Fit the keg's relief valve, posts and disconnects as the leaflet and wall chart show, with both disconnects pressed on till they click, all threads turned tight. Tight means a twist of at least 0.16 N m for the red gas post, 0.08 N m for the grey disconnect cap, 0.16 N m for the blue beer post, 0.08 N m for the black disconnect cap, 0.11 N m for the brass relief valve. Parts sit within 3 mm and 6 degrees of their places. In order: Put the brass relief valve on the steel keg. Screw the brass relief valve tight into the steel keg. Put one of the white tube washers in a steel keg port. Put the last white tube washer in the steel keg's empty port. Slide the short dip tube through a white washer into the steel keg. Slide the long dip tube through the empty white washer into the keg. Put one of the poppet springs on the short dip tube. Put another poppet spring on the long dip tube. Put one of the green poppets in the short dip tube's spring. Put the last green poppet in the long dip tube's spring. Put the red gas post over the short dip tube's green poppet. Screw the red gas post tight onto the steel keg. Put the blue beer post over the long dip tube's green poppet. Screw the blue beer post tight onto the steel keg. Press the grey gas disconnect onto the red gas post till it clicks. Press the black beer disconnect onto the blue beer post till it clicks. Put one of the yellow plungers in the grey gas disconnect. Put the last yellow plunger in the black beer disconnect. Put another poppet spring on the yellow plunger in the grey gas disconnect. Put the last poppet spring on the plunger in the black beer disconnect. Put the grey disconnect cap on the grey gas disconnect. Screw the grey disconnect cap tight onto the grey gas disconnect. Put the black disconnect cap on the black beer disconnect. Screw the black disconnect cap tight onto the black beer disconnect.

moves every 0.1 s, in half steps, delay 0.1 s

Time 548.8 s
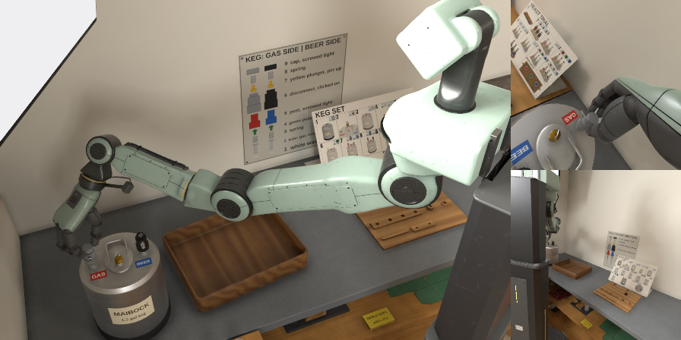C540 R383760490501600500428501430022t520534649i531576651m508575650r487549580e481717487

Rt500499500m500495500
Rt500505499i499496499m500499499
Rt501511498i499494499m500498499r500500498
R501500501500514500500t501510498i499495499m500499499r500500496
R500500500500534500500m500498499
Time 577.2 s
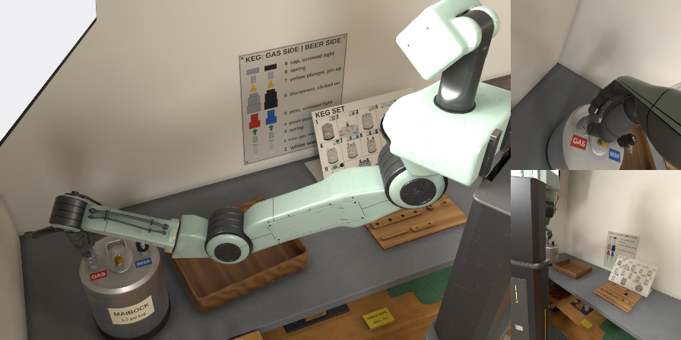C540 R383760490500600500481500598020t517535648i532573650m508575650r486552568e478721458

Rt499500499i500501499m500501499
Rt499499500i500501500m500501500
Rt499496499i500505500m500504500
Rt501495500i499508500m500505500r500498505
Rt503497500i499506500m500504500r500499506
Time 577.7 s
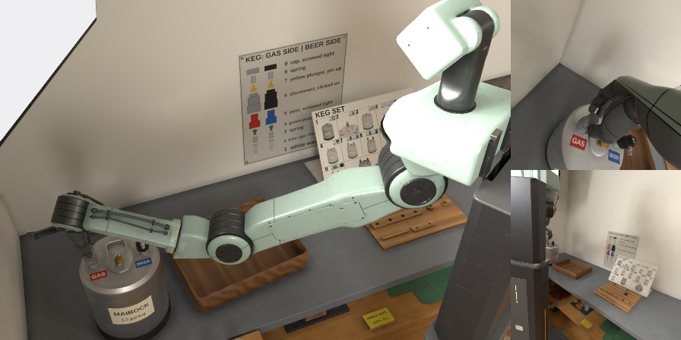C540 R384761490500600500479500598025t516532648i532576650m508577650r486552568e478722458

Rt503500500r501499506
R504490504t502500500m500502500r501499506
R512468511r500499505
R528460528r500499504
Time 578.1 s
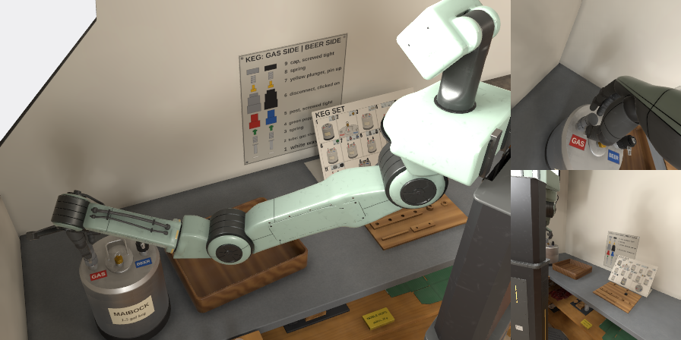C540 R384759491500600500478500598033t519530648i531582650m508582650r487549576e479723459

R550470553500498500500
R565482569
R571484577499498499500r500500501
R574486577
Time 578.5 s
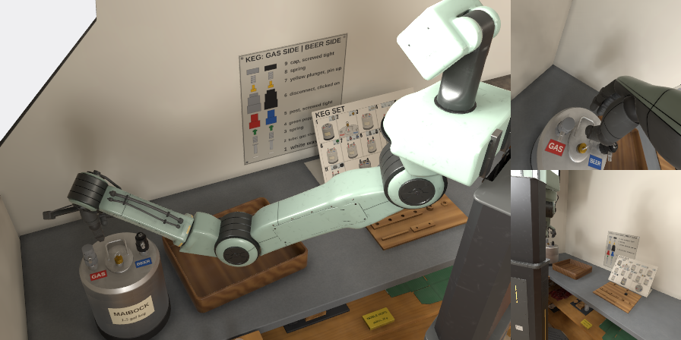C540 R394753500499600500477500597034t519530648i531582650m508583650r487549579e483730464

R579492574500498497500
R585498571501498499500
R589504566501498499500
R590508562500498497500
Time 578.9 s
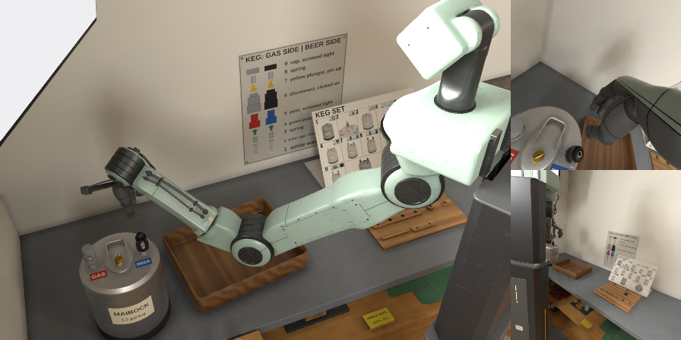C540 R413750518499600500475500597034t519530648i531582650m508583650r487549580e495744474

R592516556500498497500
R593522552499498499500
R596526549499498499500
R597526544501498499500
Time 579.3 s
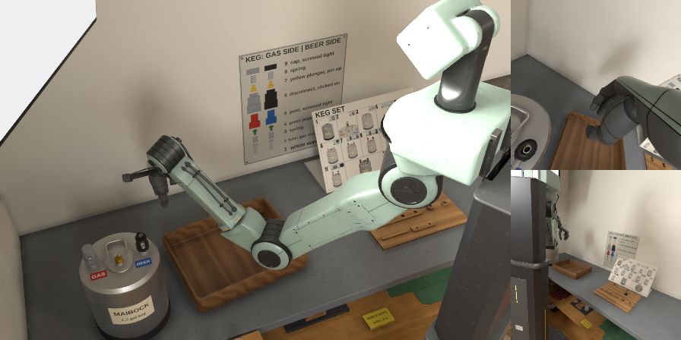C540 R434754531499600500473500596034t519530648i531582650m508583650r487549580e509755480

R596528540501498499500
R596530540500498497500
R594530542
R594530542499498499500
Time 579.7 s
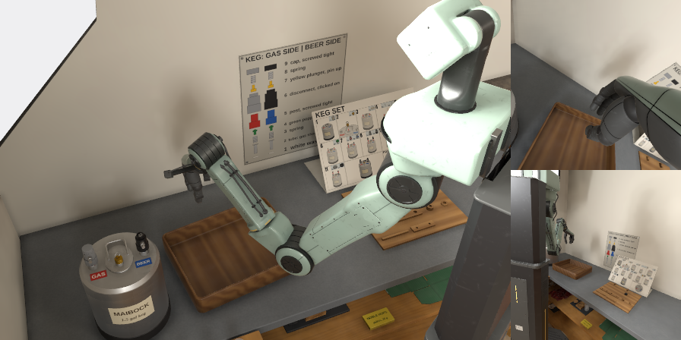C540 R453760539500600500472500596034t519530648i531582650m508583650r487549580e521762482

R594530542
R596530540501498499500
R596528540501498499500
R594528542
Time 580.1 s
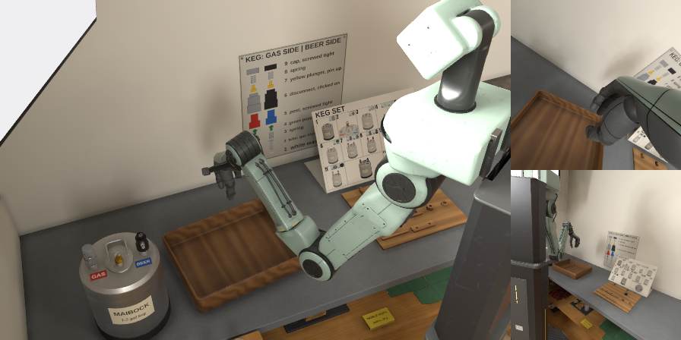C540 R474766548500600500470500595034t519530648i531582650m508583650r487549580e536769483

R594530542500498500500
R596530540
R596528540501498499500
R596528540501498499500
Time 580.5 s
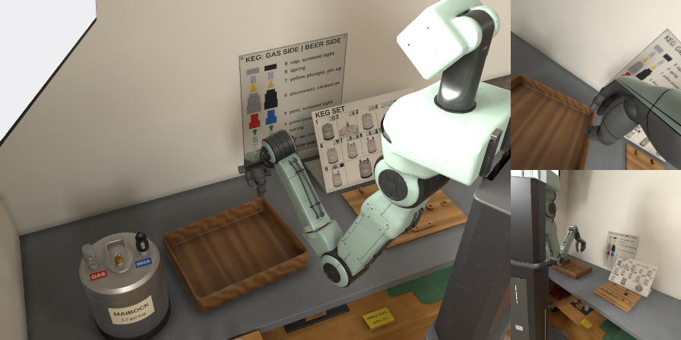C540 R496773557499600500468500595034t519530648i531582650m508583650r487549580e550774481

R594530542501498499500
R594530542
R594530542500498500500
R596530540
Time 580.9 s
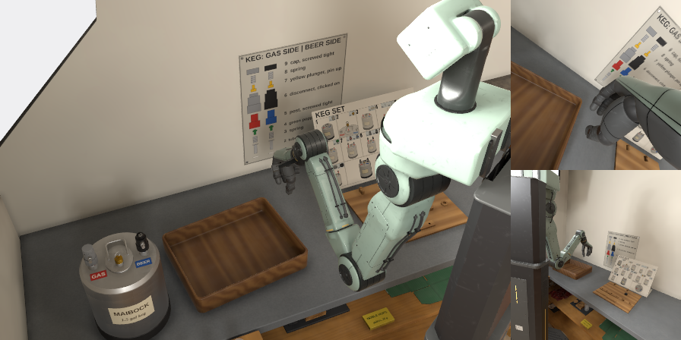C540 R517779567500600500467500594034t519530648i531582650m508583650r487549580e560776479

R596528540501498499500
R596528540
R596528540501498499500
R594528542
